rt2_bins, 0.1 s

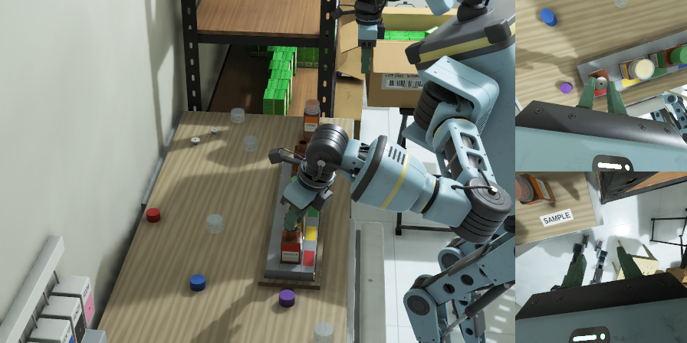R 398 -4 180, -1 0 -100, 50 -86 0, 56. L 186 647 145, 34 0 -94, -1 -100 0, 22. Base. Camera -514 1706 1102, 50 -67 -55, -80 -59 -1

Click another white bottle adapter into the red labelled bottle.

0 128 128 128 128 128 128 125 128 128 125 128 128 128 225 128 128 128
